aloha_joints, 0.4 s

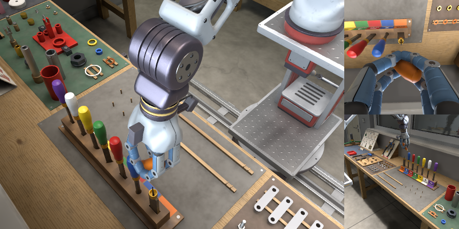R joints -4 44 78 0 47 -85, 915 51 270, 18 1 -98, 1 100 1, 0, tips 19 -5 146, 18 4 145, -18 4 145, -18 -6 145. Torso joints 532. Camera 1086 286 786, -44 -45 -78, -72 69 0
[-0.074, 0.770, 1.369, -0.008, 0.820, -1.479, 0.00, 0.019, -0.005, 0.146, 0.018, 0.004, 0.145, -0.018, 0.004, 0.145, -0.018, -0.006, 0.145, 0.532]

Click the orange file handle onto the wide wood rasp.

[-0.039, 0.753, 1.430, 0.150, 0.717, -1.414, 0.00, 0.019, 0.015, 0.134, 0.018, -0.024, 0.127, -0.018, -0.024, 0.127, -0.018, 0.021, 0.128, 0.532]
